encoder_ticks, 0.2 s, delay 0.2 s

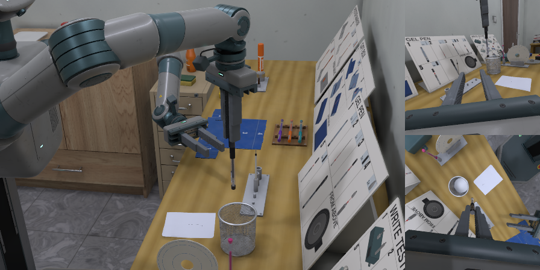R joints 129 25 -119 88 -55 83 12, 629 -151 260, 0 0 -100, -63 78 0, 13. L joints 85 51 -123 131 -57 -42 -53, 565 57 107, 63 -78 -1, -78 -63 0, 40. Torso joints 571. Base. Camera 688 -1250 828, -10 88 -46, 99 9 -4
3511,2337,697,3046,1420,2993,2186,13,3016,2631,652,3543,1396,1568,1445,40,571,0,0,2048

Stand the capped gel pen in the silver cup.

3518,2403,669,3034,1399,3013,2112,7,3015,2631,652,3543,1395,1568,1445,40,571,0,0,2048
